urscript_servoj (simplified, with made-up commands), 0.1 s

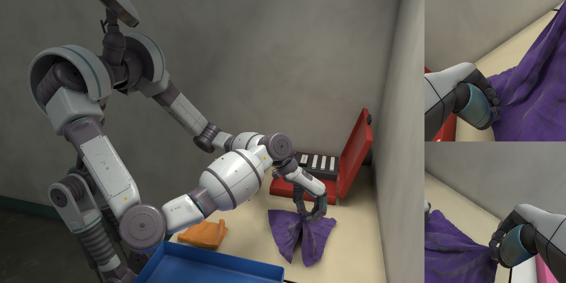R joints 62 23 -48 100 20 -88 47, 762 -40 149, -1 -1 -100, 100 0 -1, 0, tips 22 54 151, 31 70 154, 6 67 153. L joints 46 29 -36 97 17 -72 37, 752 166 18, 0 0 -100, -100 -1 0, 1, tips 22 -51 150, 29 -71 153, 6 -74 152. Torso joints 512. Base. Camera 805 -1062 802, -31 87 -38, 94 33 0
right: servoj([1.0808, 0.4018, -0.8295, 1.7502, 0.3530, -1.5415, 0.8271])
right: rq_move(255)
right: set_thumb([0.022, 0.054, 0.151])
right: set_index([0.031, 0.070, 0.154])
right: set_middle([0.006, 0.067, 0.153])
left: servoj([0.7943, 0.5013, -0.6233, 1.6964, 0.2989, -1.2589, 0.6494])
left: rq_move(252)
left: set_thumb([0.022, -0.051, 0.150])
left: set_index([0.029, -0.071, 0.153])
left: set_middle([0.006, -0.074, 0.152])
set_torso([0.512])
set_base([0.000, 0.000, 0.0000])

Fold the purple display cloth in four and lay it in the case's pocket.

right: servoj([1.0819, 0.4011, -0.8294, 1.7488, 0.3532, -1.5414, 0.8266])
right: set_thumb([0.023, 0.064, 0.147])
right: set_index([0.030, 0.059, 0.150])
right: set_middle([0.006, 0.066, 0.152])
left: servoj([0.7927, 0.4994, -0.6252, 1.6906, 0.2984, -1.2573, 0.6490])
left: rq_move(239)
left: set_thumb([0.022, -0.047, 0.152])
left: set_index([0.030, -0.072, 0.154])
left: set_middle([0.006, -0.075, 0.153])
set_base([0.000, 0.000, 0.0001])
